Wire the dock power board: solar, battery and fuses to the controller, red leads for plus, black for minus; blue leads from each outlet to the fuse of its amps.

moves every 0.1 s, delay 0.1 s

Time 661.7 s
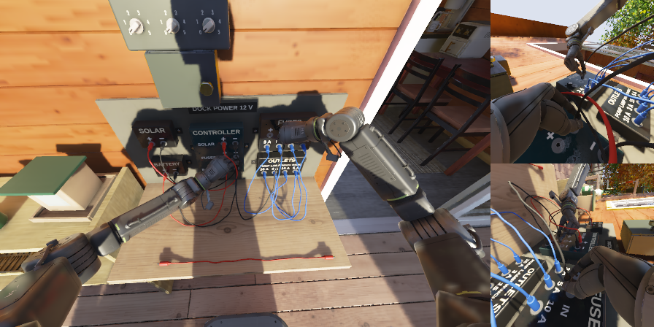C546 R533594366496572569400500494002t514530604i513551606m506538553r492536547l482535543e598593286 L493619364559536572450587497003t513472605i514452606m506462552r491464547l482465542e410603277

hold
hold
R500499498 L500499498
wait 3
L500499499
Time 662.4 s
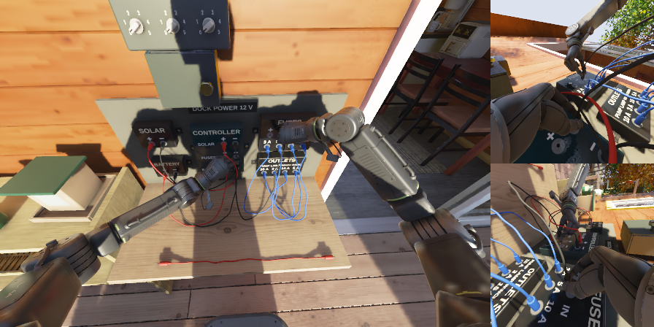C546 R533594366496572569400500494002t514530604i513551606m506538553r492536547l482535543e598593286 L493619363559536572450587497003t513472605i514452606m506462552r491464547l482465542e409603277

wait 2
R499498501t500510497i502489496 L499498502
R499498503 L499496504
R498498503
L499497502
R499498502 L499499502
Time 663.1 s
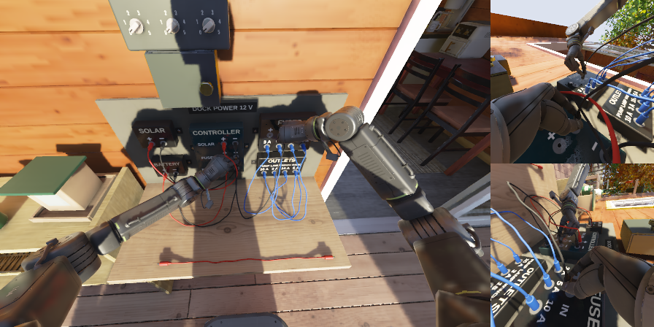C546 R533594366496572569400500494002t513530605i513550606m506538553r492536547l482535543e598593286 L492618364559536572450587497003t513472605i514452606m506462552r491464547l482465542e410602277

R500498503 L499499503
R500499504 L500499504
R500499504 L500499504
L500499503
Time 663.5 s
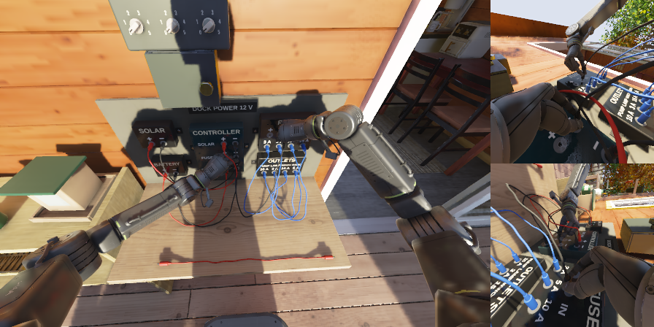C546 R533594367496572569400500494002t513530605i513550605m506538553r492536547l482535543e597592287 L492618366559536572450587497003t513472605i514452606m506462552r491464547l482465542e410602278

Rt500512496
Rt500514495i502487495 Lt501485495i502515494
Rt500516494i502485494 Lt501482494i502517493
Rt501518493i503483493 Lt502480493i503519492
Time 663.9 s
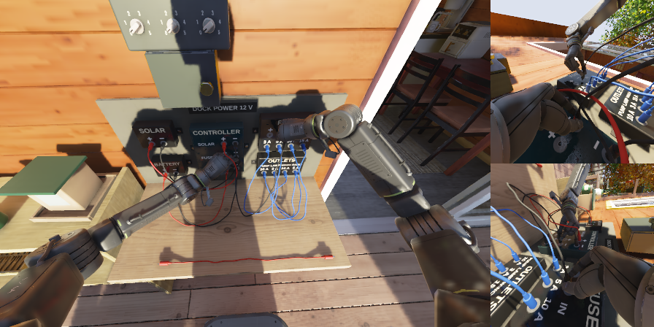C546 R533594368496572569400500494001t513530604i513550605m506538553r492536547l482535543e597592288 L492618366559536572450587497003t513473605i514453606m506462552r491464547l482465542e410602279

Rt501520492i503481492 Lt502478492i504521491
R500500501t502524489i504476489 L500500501501500500500t502473489i505525488m500500501
R500500503500497500500t503528486i501473485 L500500503503501500500t503469485i506530483
R500500504500494500500t508522490i496477488 L499501505505502500500t503468485
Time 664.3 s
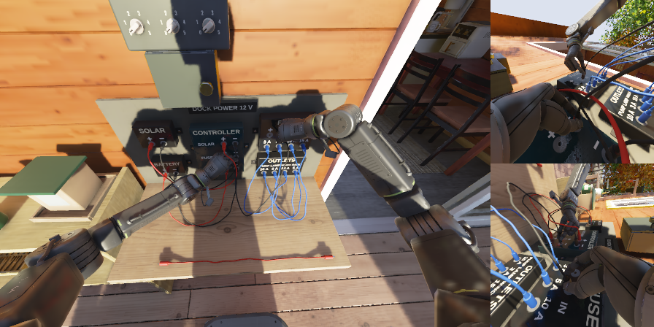C546 R533594369496572569400500494000t509533603i522548605m506538553r492536547l482535543e597592288 L492618366559536572450587497002t513472605i513453606m506462552r491464547l482465542e410602279

R501500506501490500500t514514495i499484493 L499502507506503501500i506531482
R501501509500489500500t518517494i501484493 L499503509507504501500
R502502510500488500500t519522491i501482492 L499503511508504501500
R502501510500489500500t519525488i502479489 L498502511508504500500
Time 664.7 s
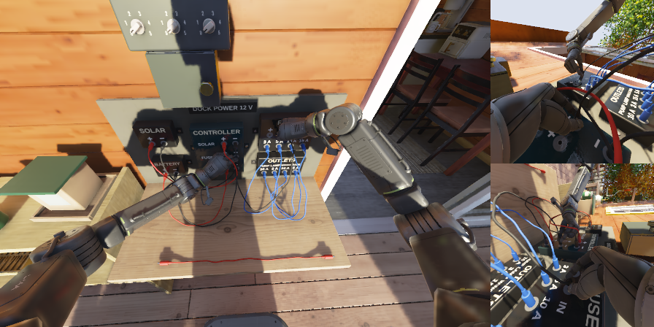C545 R533594370491572569401500486000t503532603i516547605m506538553r492536547l482535543e596592290 L492619368561532572450586503002t514472605i514453606m506462553r491464547l482465542e412601282

R501501509t519527486i502476487 L498502510506503500500
Rt519528486i502475486
Rt521528485
R499501504500499500500t521525487i503479489
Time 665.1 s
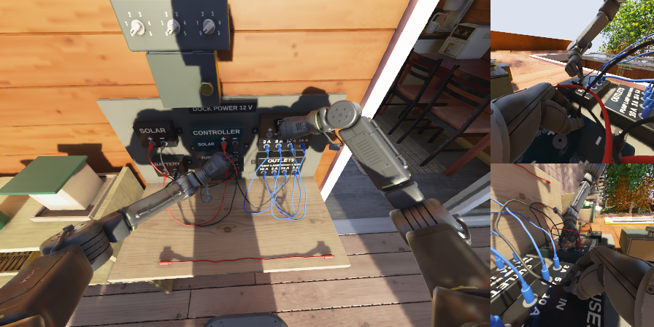C545 R533594372484572567403500477000t503533603i515547605m506538553r492536547l482535543e594591292 L492619370564527572450586512002t515471605i514453606m506462553r491464547l482465542e415600285

Rt519527485i504476487
R500500501t510528485i505473486
Rt498524488
Rt486511496i504481491
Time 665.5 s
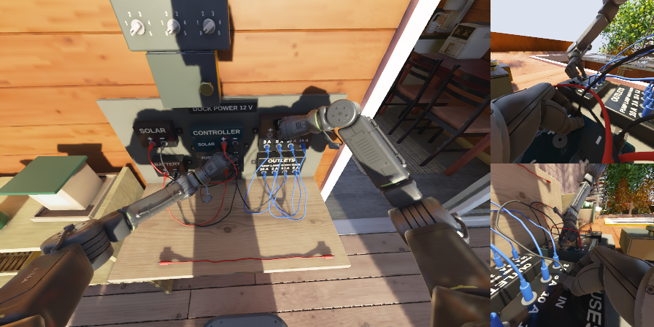C545 R533594373483572567403500476000t532545597i514544604m506538553r492536547l482535543e594591292 L492619370564527572450586512001t516471605i514452606m506462553r491464547l482465542e415600284

R500500500t482496505i501495498r499501499
Rt489491506i499505504
Rt487479510i497516507m500500502r500500502l500499501
Rt487483509i498509506m500499510r500497509l501497507
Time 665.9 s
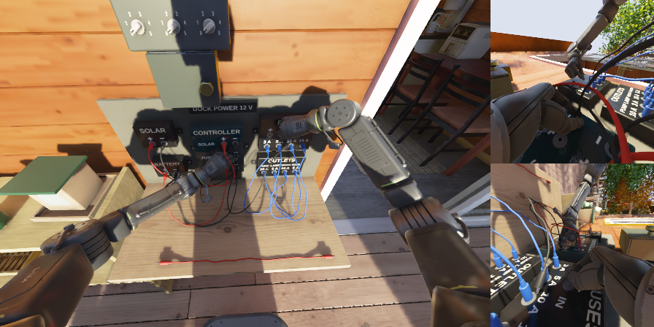C545 R533594373483572567403500476000t525551595i516534600m506538553r491536547l482535543e594591292 L492619370564527572450586512001t516471605i514452606m506462553r491464547l482465542e415600285

Rt488484508
Rt489489505i499502502r500499506
Rt489491504
Rt490493503
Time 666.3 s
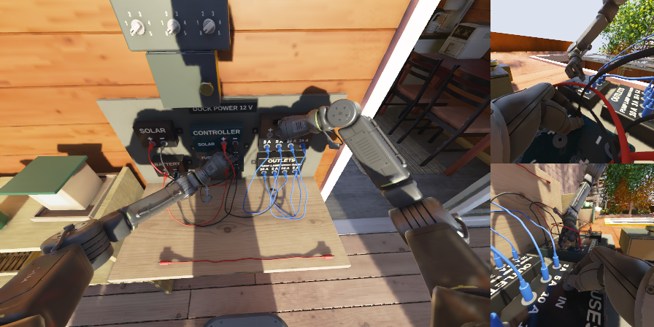C545 R533594373483572567403500476000t523543601i514541605m506537562r491533555l482532549e594591292 L492619370564527572450586512001t516471605i514452606m506462553r491464547l482465542e415600285

Rt491492502i500499500
Rt491494501i500497499m500500498r500500498l500501499
Ri499498499m500500497l500500498
Rt491495501r500500497
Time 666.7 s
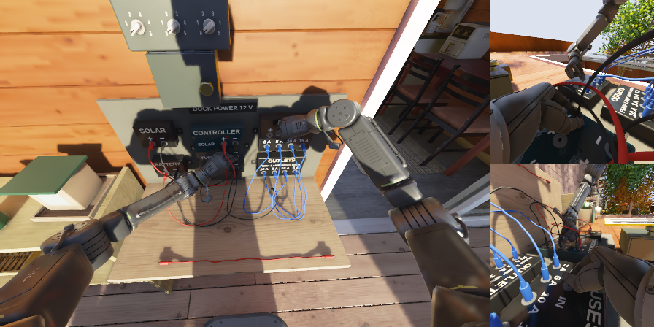C545 R533594373483572567403500476000t523542601i515539604m506537562r492534555l482533550e594591292 L492619370564527572450586512001t516471605i514452606m506462553r491464547l482465542e415600285

Rt492496501m500500497l500500498
Rt492496501i498501500r500500498
Rr500501498l500501499
hold
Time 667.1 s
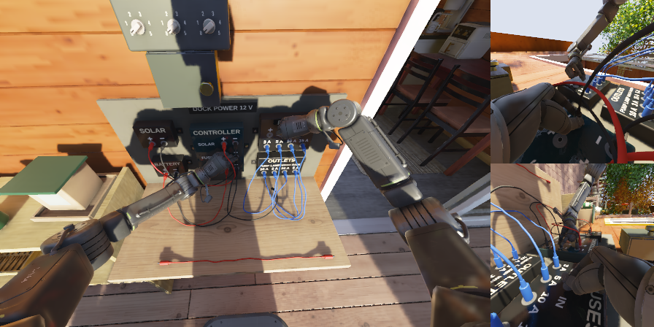C545 R533594373483572567403500476000t523541600i515538604m506537558r492534552l482533547e594591292 L492619370564527572450586512001t516471605i514452606m506462553r491464547l482465542e415600285

R500500500500501500500t493496501 L500501504499499500500t500471486i505531483m500500499
R500500499500506500500i497502500 L501499502496497500500t500472487i505529485
R500500498500508500500t493495501 L501499500494496500500t500474488i505527486
Ri497503501 Lt499475489i504527487
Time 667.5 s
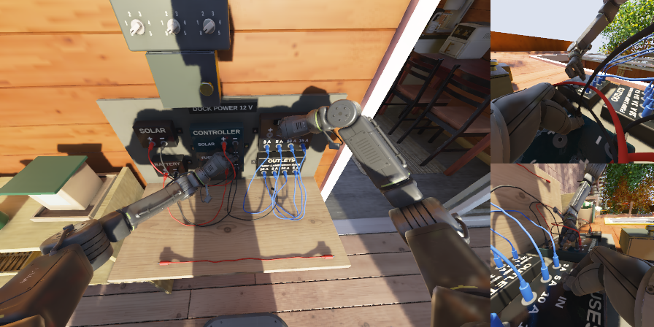C545 R533594373485572568402500479000t524540600i515538604m506537558r492535551l482533547e595591291 L492619369563528572450586510001t516470605i514452606m506462552r491464547l482465542e414600283

Rt494495501 Lt500476489
Lt500476490i505526488
L500500501t500477490
Ri496504501
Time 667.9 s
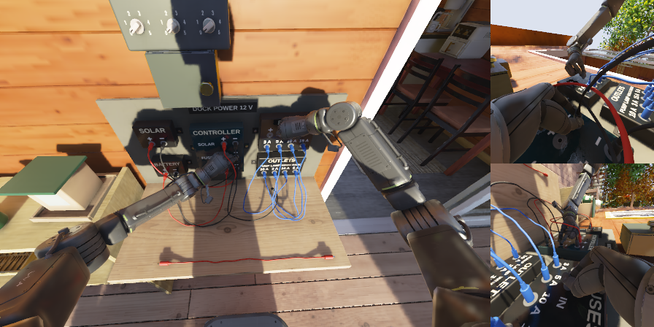C546 R534594372488572568401500483000t524540599i515537604m506537558r492535551l482533547e595591290 L492618369562531572450586506001t516471605i514452607m506462552r491464547l482465542e413600282

Li505526488
L500500499
Rt495494501i496504501
Ri496505501
hold
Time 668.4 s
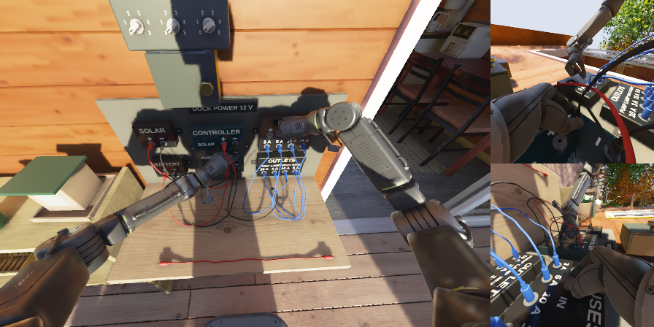C546 R534594372488572568401500483000t524540598i515538604m506537558r492535551l482533547e595591290 L492618368562531572450586506001t515471605i513452607m506462552r491464547l482465542e413601282

hold
R500499497500501500500t497493502i496506502
R499499495500502501500t498488503i495511503m500500501r500500501l501500501
R499499491499504502500t496483503i495517502m500500504r500499503l501499502
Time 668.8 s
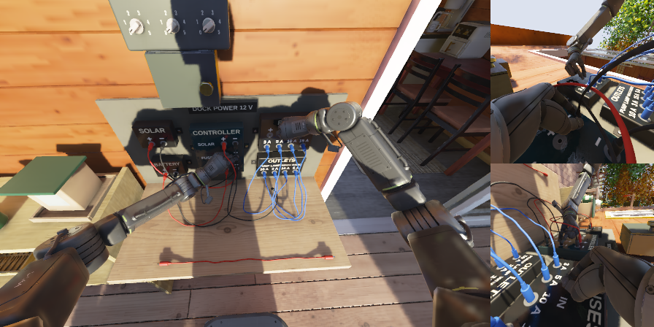C546 R534594371488572568401500484000t520532600i513546606m506537558r492535551l482534547e596591290 L492618368562531572450586506001t515471605i513452607m506462552r491464547l482465542e413601282

R499498486498507503500t496482502i496518501r500499504l501499502
R499497479498510505500t496488502m500500503l500499502
R497497473497513507500t497495501i498508499
R496500466496516508500t498499501i499504498r500500501l500500501
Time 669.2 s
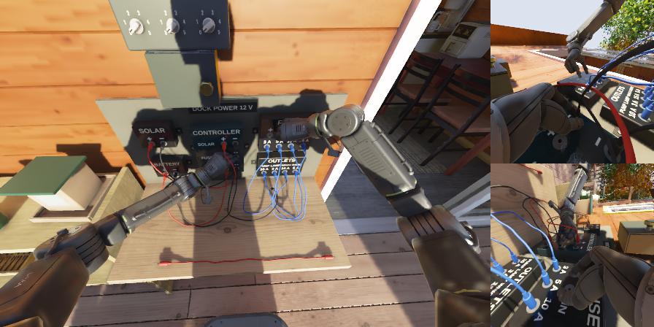C546 R533594367491573568400496491020t516515602i512559608m506537562r492534555l482532549e597592287 L492618368562531572450586506001t515471605i513452607m506462552r491464547l482465542e413601281

R494503461496518509500t498501501 L500499500
R491510456495519509500i500502498
R487517453495519510500
R484525452495519510500
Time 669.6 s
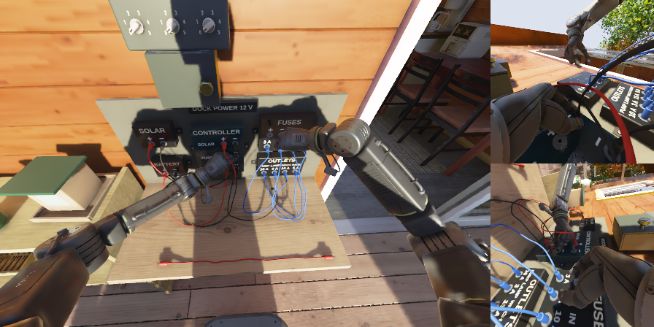C546 R531596354498576565402486512021t514516603i511562606m506537562r492534555l482532550e602598278 L492618368562531572450586506001t515471605i513452606m506462552r491464547l482465542e413601282

R482530452496519510500t499501501
R481535454496518509500
R480538455496518509500e480541460
R480541458496518508500e473543457
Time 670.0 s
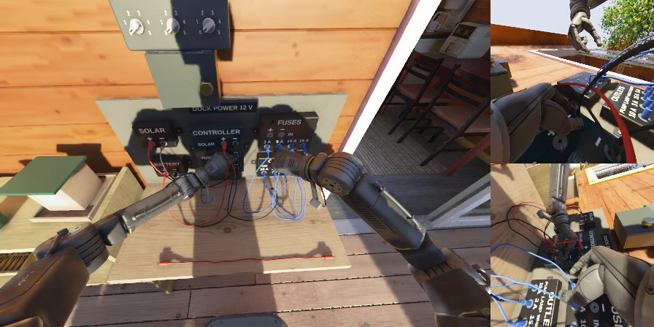C546 R527605342502578563407479530021t513517604i511563606m506537562r492534555l482532550e601605270 L492618368562531572450586506001t515471605i513452606m506462552r491464547l482465542e413601282

R480543460496519506500
R481546464497520505500
R482547468497521504500
R484546474497522503500
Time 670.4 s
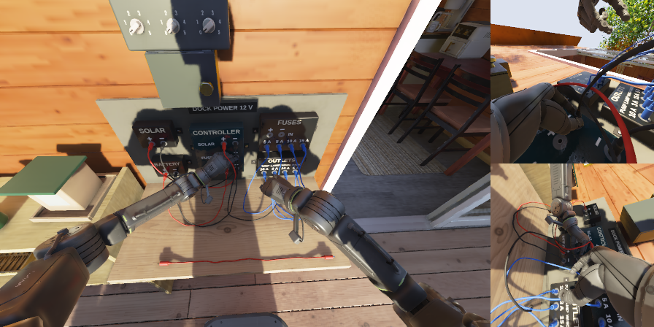C546 R520620329509581558418473550020t513517604i511563606m506537562r492534556l482532550e590621252 L492618369562531572450586506001t515471605i513452606m506462552r491464547l482465542e413601282

R487542479497523502500
R490536486497522502500
R493529492497521502500
R496523497498518502500
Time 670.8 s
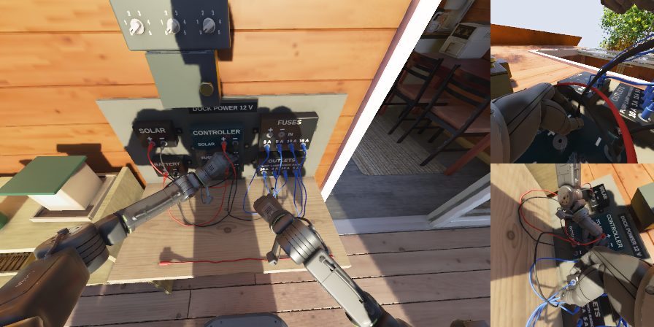C546 R517631324518583552431473567020t513517604i511563606m506537562r492534556l482532550e580627242 L492618369562531572450586506001t515471605i513452606m506462552r491464547l482465542e413601282

R498518500498516501500
R499513501498513501500
R499509501498510501500
R499506500499507501500
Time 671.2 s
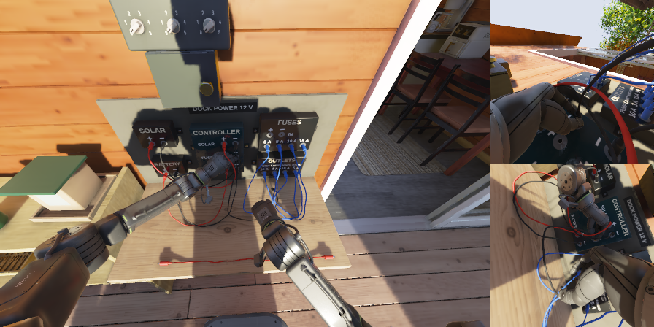C546 R517637324525585547443474578020t513517604i511563606m506537562r492534556l482532550e570630237 L492618369562531572450586506001t515471605i513452606m506462552r491464547l482465542e413601282

R500504500
hold
R500501500500501500500
hold
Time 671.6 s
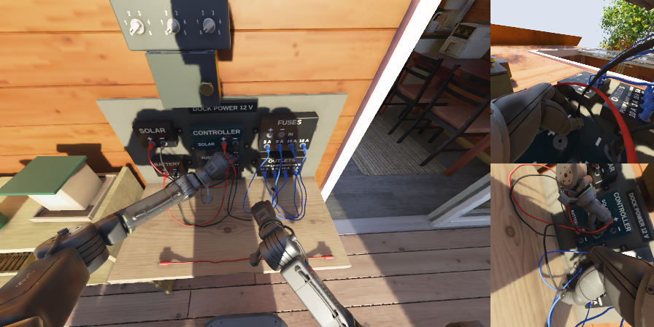C546 R517638324527585545447474581020t513517604i511563606m506537562r492534556l482532550e567631235 L492618369562531572450586506001t515471605i513452606m506462552r491464547l482465542e413601282

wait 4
R501500500
hold
hold
R502507501
R503514503
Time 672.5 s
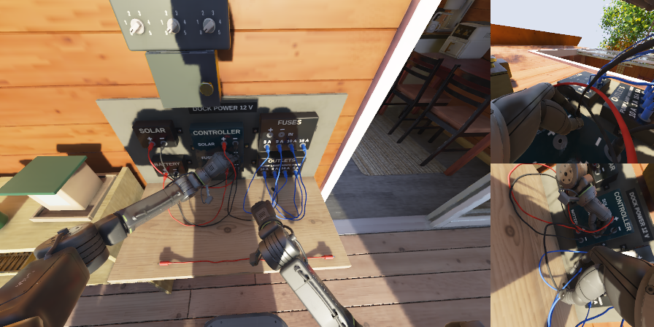C546 R517638324527585545447474581020t513517604i511563606m506537562r492534556l482532550e567631235 L492618369562531572450586506001t515471605i513452606m506462552r491464547l482465542e413601282

R505524506
R506529509
R506528510
R505524509
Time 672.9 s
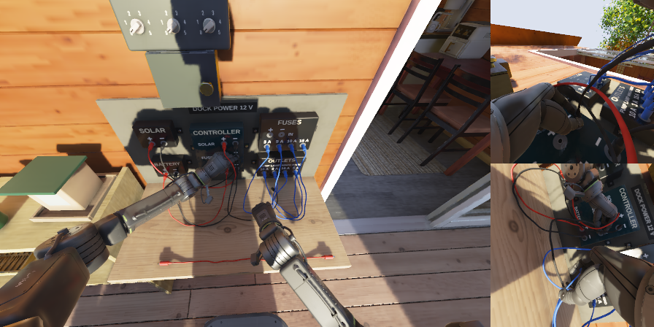C546 R518645326527585545447474581020t513517604i511563606m506537562r492534556l482532550e568630235 L492618369562531572450586506001t515471605i513452606m506462552r491464547l482465542e413601282

R503516505
R502508503
hold
hold
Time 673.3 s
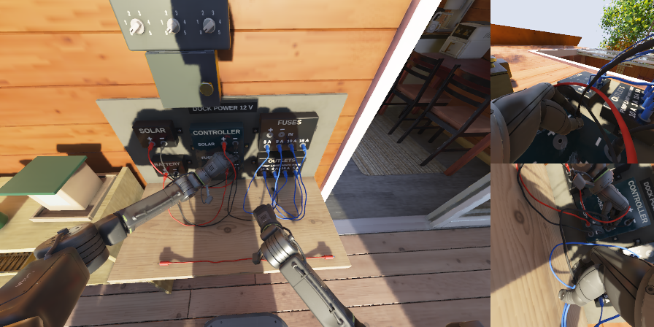C546 R519650328527585545447474581020t513517604i511563606m506537562r492534556l482532550e569630235 L492618369562531572450586506001t515471605i513452606m506462552r491464547l482465542e413601282

hold
Rt499502500i500493500
R500500499t499505500i500491500
Ri500491500
Rt500504500i500491500
